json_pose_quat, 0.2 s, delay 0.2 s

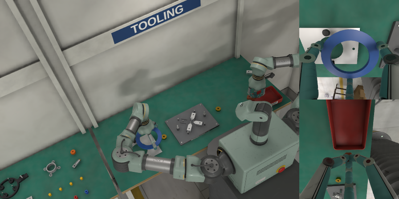R 388 -305 91, 0 0 -100, -81 59 0, 0, tips 0 -8 147, 6 3 146, -6 3 146. L 471 330 81, 0 0 -100, 50 -87 0, 138, tips 0 80 147, 67 -35 148, -66 -35 148. Base. Camera -482 547 1535, 62 -18 -76, -45 -88 -16
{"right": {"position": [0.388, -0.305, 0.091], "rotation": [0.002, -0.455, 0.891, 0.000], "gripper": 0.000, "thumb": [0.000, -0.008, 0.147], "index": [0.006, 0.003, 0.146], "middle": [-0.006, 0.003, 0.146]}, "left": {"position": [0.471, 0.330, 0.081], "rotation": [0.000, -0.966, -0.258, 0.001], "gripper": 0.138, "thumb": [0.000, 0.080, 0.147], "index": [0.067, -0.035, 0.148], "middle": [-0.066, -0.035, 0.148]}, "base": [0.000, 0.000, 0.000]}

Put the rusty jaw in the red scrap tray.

{"right": {"position": [0.369, -0.392, 0.091], "rotation": [0.001, -0.454, 0.891, -0.001], "thumb": [0.000, 0.000, 0.143], "index": [0.001, 0.000, 0.144], "middle": [0.003, -0.003, 0.140]}, "left": {"rotation": [0.001, -0.966, -0.258, 0.001], "gripper": 0.122, "thumb": [-0.002, 0.048, 0.152], "index": [0.040, -0.016, 0.151], "middle": [-0.031, -0.008, 0.150]}}
